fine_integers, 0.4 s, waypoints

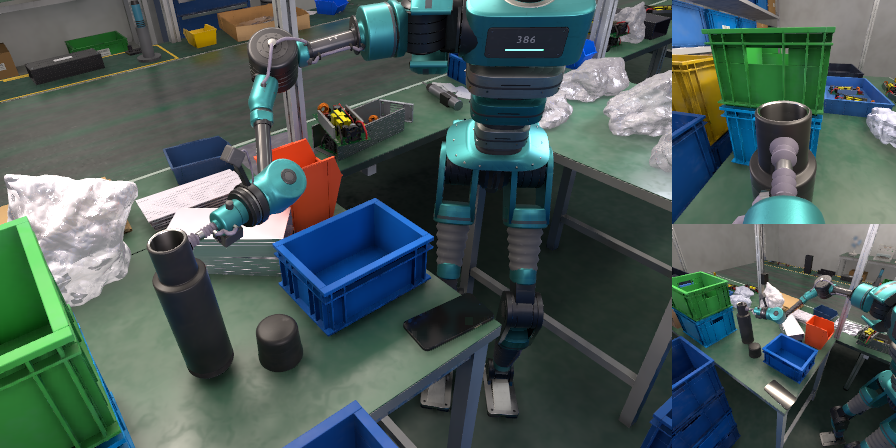R 585 -488 1009, 86 -51 -3, -49 -84 24, 0. Camera 1118 -160 1447, -80 -17 -58, -17 98 -5
58484,-48814,100892,19136,-2915,17442,0

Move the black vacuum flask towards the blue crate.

49381,-46463,101284,17169,-5078,15976,0
